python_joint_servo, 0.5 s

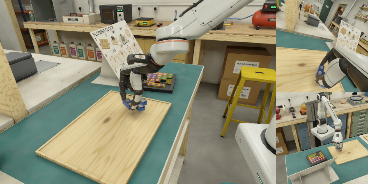R joints 6 0 128 -63 30 87, 590 -109 64, 18 7 -98, 63 -78 6, 27, tips 22 32 176, 22 100 178, 9 61 95, -14 58 84, -30 58 76. Torso joints 466. Camera 468 472 424, 13 -87 -48, -99 -13 -3
arm.servo_j([0.096, -0.003, 2.238, -1.104, 0.522, 1.519])
arm.gripper.move(0.027)
arm.move_thumb(0.022, 0.032, 0.176)
arm.move_index(0.022, 0.100, 0.178)
arm.move_middle(0.009, 0.061, 0.095)
arm.move_ring(-0.014, 0.058, 0.084)
arm.move_little(-0.030, 0.058, 0.076)
torso.move(0.466)

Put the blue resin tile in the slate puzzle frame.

arm.servo_j([0.337, -0.145, 2.401, -1.196, 0.044, 1.447])
arm.gripper.move(0.013)
arm.move_thumb(0.023, 0.052, 0.172)
arm.move_index(0.024, 0.080, 0.174)
arm.move_middle(0.009, 0.063, 0.090)
arm.move_ring(-0.014, 0.060, 0.080)
arm.move_little(-0.030, 0.059, 0.073)
